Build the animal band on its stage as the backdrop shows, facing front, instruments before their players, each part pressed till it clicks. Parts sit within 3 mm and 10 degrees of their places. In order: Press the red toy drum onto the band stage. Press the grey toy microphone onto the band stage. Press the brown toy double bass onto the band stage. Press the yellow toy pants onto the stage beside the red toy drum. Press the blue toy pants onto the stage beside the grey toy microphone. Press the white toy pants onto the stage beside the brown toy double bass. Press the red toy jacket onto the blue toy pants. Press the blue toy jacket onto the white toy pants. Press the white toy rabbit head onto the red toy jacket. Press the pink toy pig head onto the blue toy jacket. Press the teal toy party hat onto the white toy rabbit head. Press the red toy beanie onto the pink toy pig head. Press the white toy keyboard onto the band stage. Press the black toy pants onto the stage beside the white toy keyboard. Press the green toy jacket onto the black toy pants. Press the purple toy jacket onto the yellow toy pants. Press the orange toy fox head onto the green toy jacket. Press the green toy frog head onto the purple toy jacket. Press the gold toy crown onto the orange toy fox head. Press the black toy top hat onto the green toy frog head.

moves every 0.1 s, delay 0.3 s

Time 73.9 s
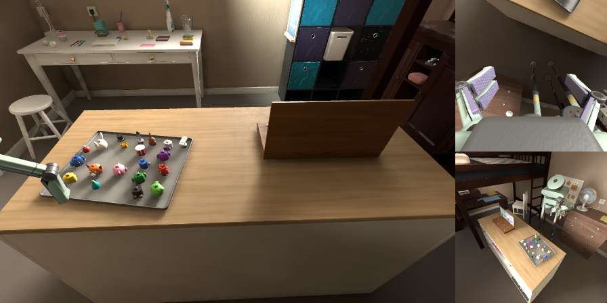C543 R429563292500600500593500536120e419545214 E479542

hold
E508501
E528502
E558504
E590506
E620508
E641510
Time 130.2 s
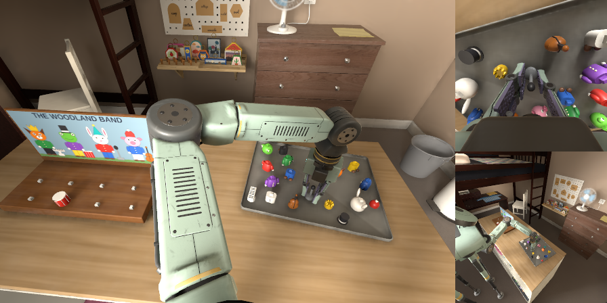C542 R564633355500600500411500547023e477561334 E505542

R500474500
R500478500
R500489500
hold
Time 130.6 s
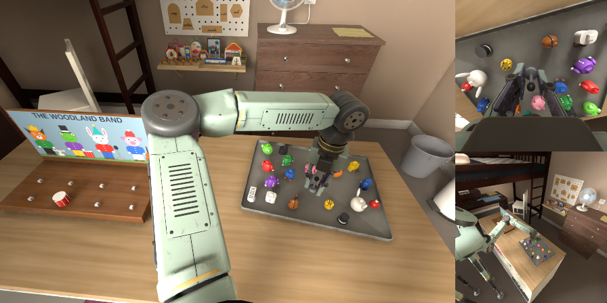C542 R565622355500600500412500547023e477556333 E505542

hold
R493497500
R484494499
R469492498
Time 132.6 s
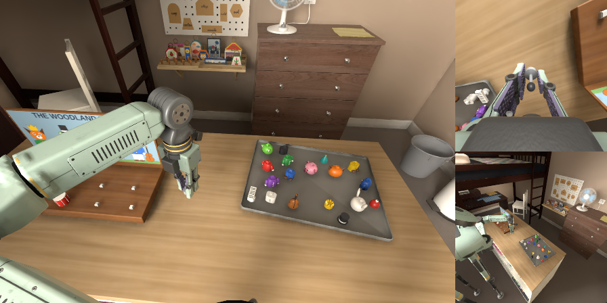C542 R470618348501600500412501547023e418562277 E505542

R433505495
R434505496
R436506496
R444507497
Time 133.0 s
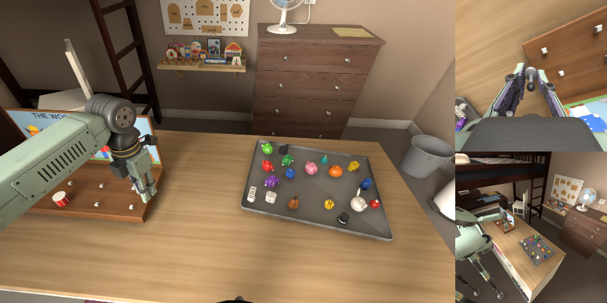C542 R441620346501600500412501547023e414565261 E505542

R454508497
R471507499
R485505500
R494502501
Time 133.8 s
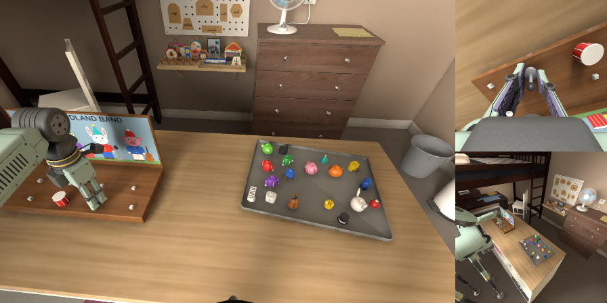C542 R408625344500600500412500547023e413569254 E505542

hold
R500501500
R500502500
R500503500
R500503500500502500500
R500503500500513500500
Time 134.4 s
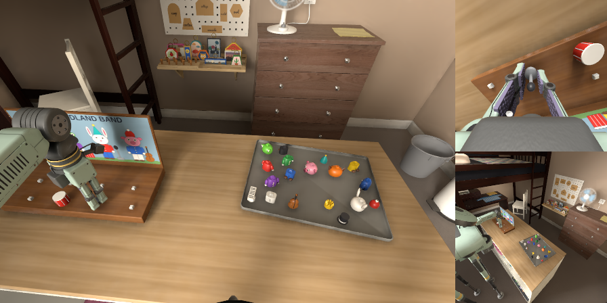C542 R409625344500600500412500547023e413569254 E505542

R500503500500524500500
R501504500500530500500
R501504500500531500500
R501503500500531499500
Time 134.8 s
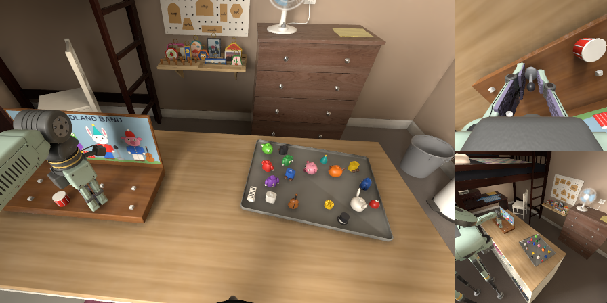C542 R409626344500600500419500558023e413570254 E505542

R500502501500531499500
R500503501500531500500
R500503500500529500500
R500502500500518500500
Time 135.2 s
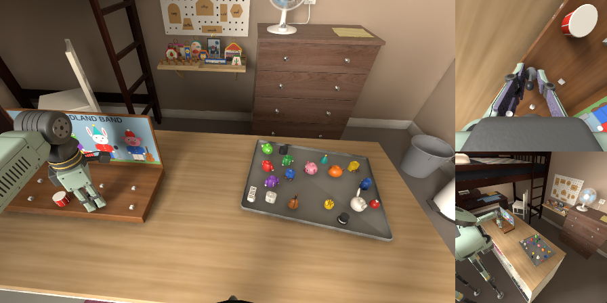C542 R409626344500600500452500588023e413571254 E505542

R501502500500507500500
hold
hold
R500502500499507499500
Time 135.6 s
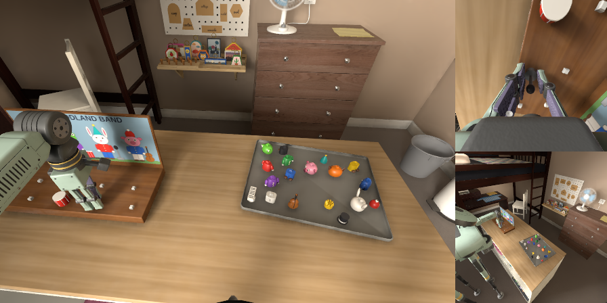C542 R409626344500600500483500599023e413572254 E505542

R500502500499519499500
R501503500500527500500
R501503500500530500500
R500503500500530500500
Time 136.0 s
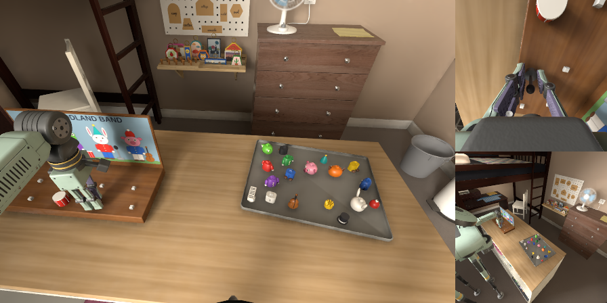C542 R409626344500600500491500600023e413572254 E505542

R500502500500531500500
R500502500500531500500
R501502501500531500500
R501502501500524500500
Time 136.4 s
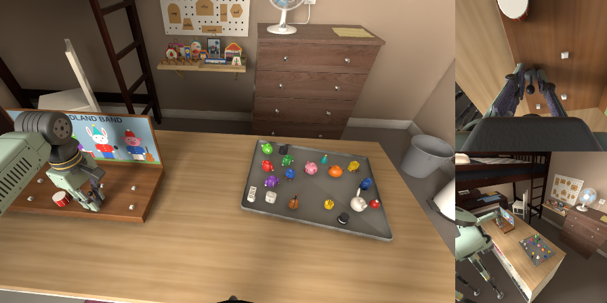C542 R409627344500600500534500594023e413572254 E505542

R500501500500511500500
hold
hold
R501501500500498500490
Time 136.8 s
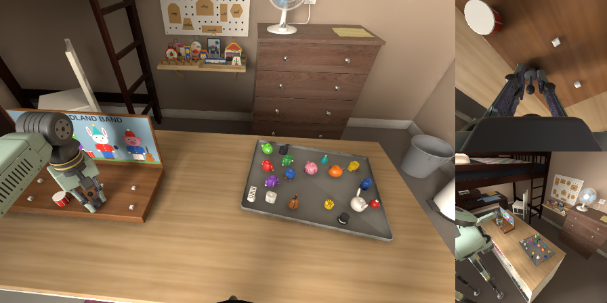C542 R409627344500600500567500574023e413573254 E505542

R501501500500495499500
R500502500500496499500
R500504500
R500506500
R501507500
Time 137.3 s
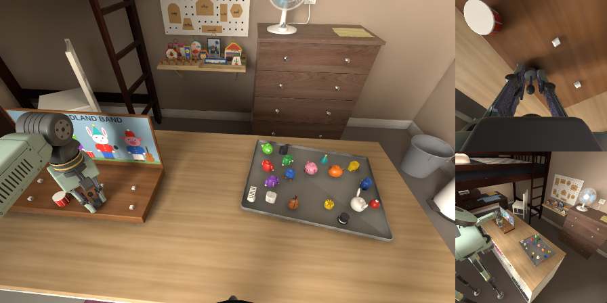C542 R409627344500600500565500576023e413573254 E505542

hold
R501505500
R501501500
R501497500
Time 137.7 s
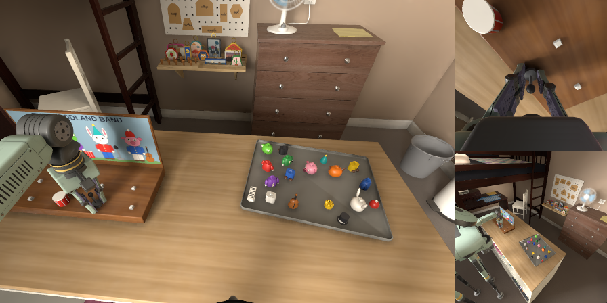C542 R409628344500600500564500577022e412574254 E505542

R501496500
hold
hold
R500499500
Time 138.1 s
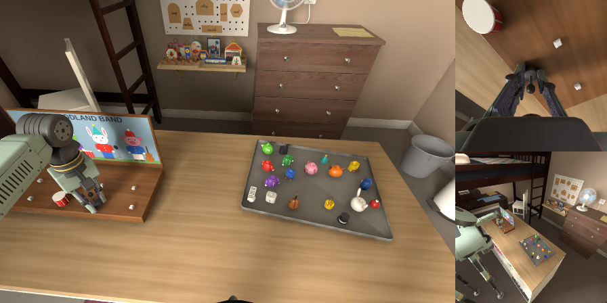C542 R409628344500600500564500577022e413573253 E505542

hold
hold
hold
R500500500
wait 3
R500500500500500500510
R500500500500500500505
hold
hold
R500497500500500500510
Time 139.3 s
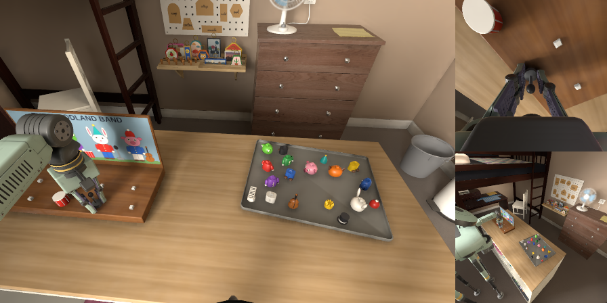C542 R409628344500600500564500577023e413574254 E505542

R500485500
R500472500
R501465500
R501466500
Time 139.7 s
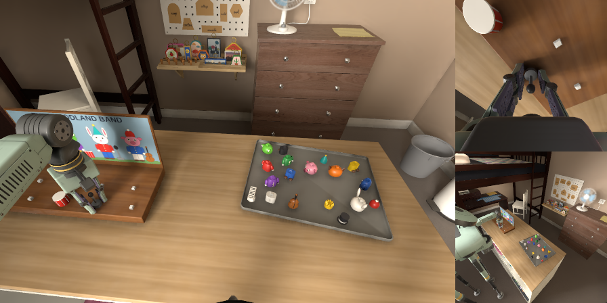C542 R409628344500600500564500577028e413573254 E505542

R505474500500499500500
R512481501500498500500
R526490501500496500500
R540497501500495500500
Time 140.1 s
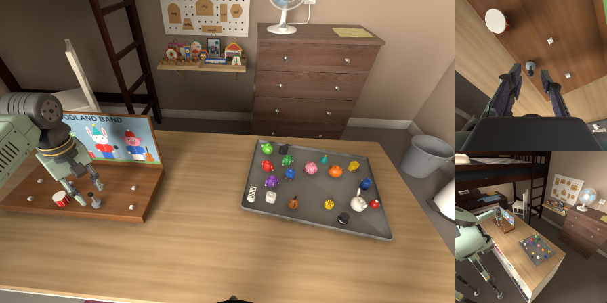C542 R409615344500600500564500577037e413567254 E505542

R553503501499494500500
R561506502499494499500
R567508502500494499500
R568508502500494499500
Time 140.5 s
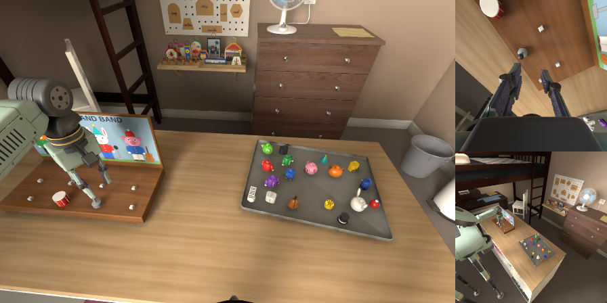C542 R420609344500600500560500580037e414563255 E505542

R569508501500493500500
R568508502500493499500
R568507502500494499500
R567505502500494499500
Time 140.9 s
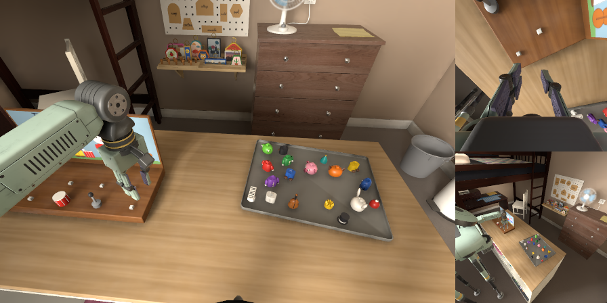C542 R447612345500600500552500585037e415562261 E505542

R567503502500494499500
R569501502500494499500
R568500502500493499500
R568499502500493499500
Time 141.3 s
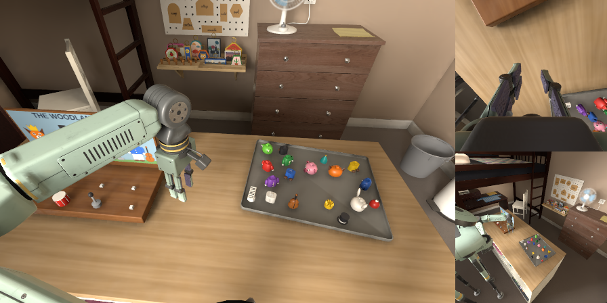C542 R476615345499600500544500590037e419559276 E505542

R567499502500494499500
R566500502500494499500
R567501502500494499500
R566502502501494499500
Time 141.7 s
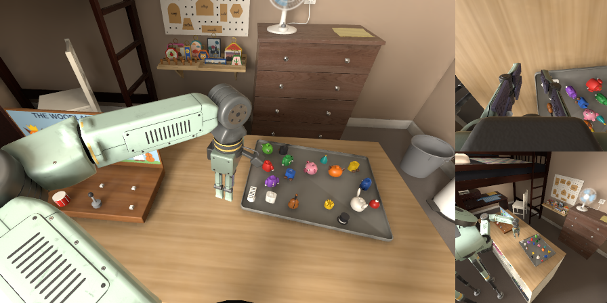C542 R505615346499600500535501594037e430554296 E505542

R559504502501493500500
R549506502500494499500
R535506501500496499500
R521504501500497499500
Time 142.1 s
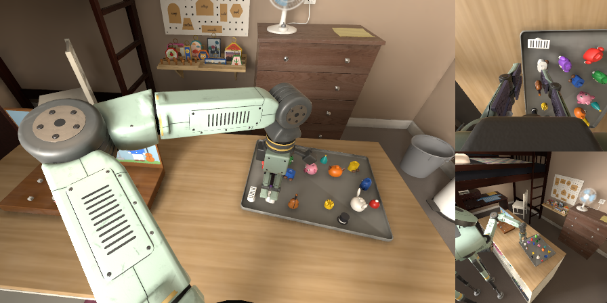C542 R534616346500600500526500597037e449550316 E505542

R509501501
hold
hold
R500509500
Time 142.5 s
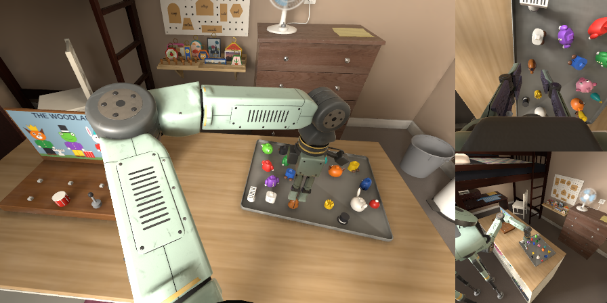C542 R549618347499600500520501598037e463549324 E505542

R500518500500501500500
R500525500
R500526500
R500522500
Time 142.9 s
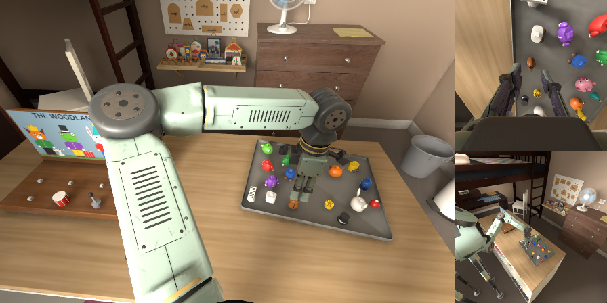C542 R550618347500600500519500598037e463550325 E505542

R499516500501500500473
R500510500
R500505500
hold
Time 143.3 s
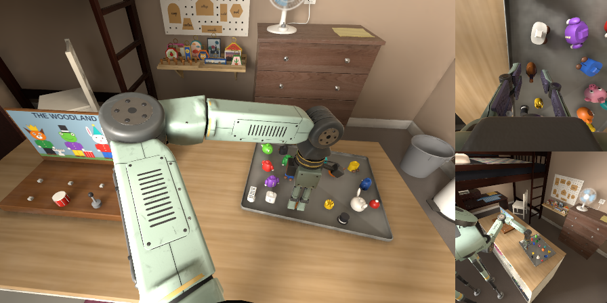C542 R550630347500600499520501598037e463554327 E505542

hold
hold
hold
R500498500
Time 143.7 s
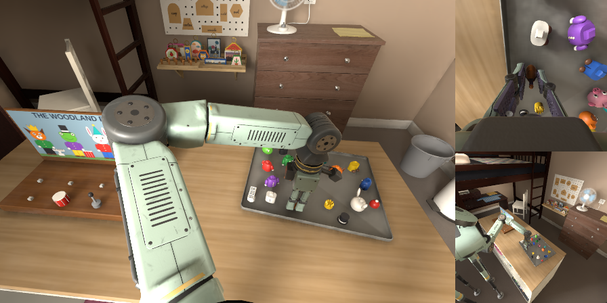C542 R550632347500600500520500598021e463556327 E505542

R500496500
R500490500
R500483500
R500477500
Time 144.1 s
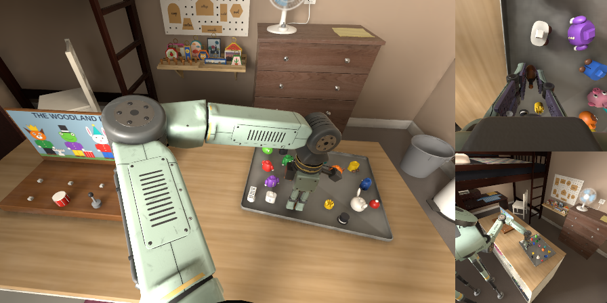C542 R550632347500600500520500598020e463555327 E505542

R500474500
R500476500
R500482500
R500490500
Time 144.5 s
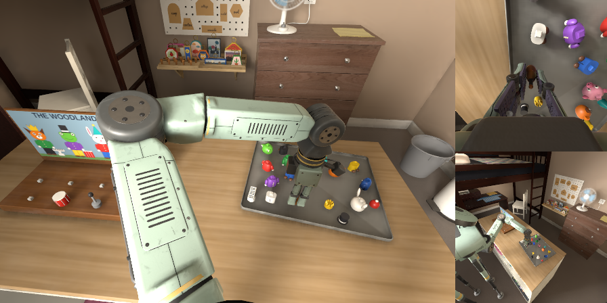C542 R550626347500600500519500598020e463552326 E505542

hold
hold
R500500500
R499499500
